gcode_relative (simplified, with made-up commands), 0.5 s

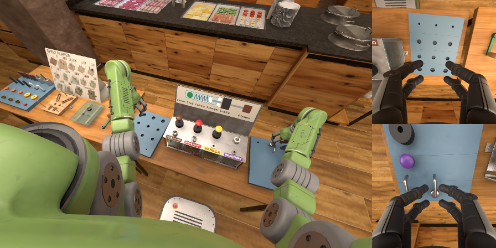R 579 -383 105, 0 0 -100, 0 100 0, 20, tips 18 -18 146, 18 18 147, -18 18 146, -18 -18 147. L 487 415 230, 0 0 -100, 4 100 0, 44, tips 18 30 146, 18 -30 147, -18 -30 147, -18 30 147. Base. Camera 102 20 836, 52 16 -84, 28 -96 0

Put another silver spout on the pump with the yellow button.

T1 G91 G1 X-0.5 Y2.0 Z-31.7 A0.1 B-0.1 C-1.2 S20.0
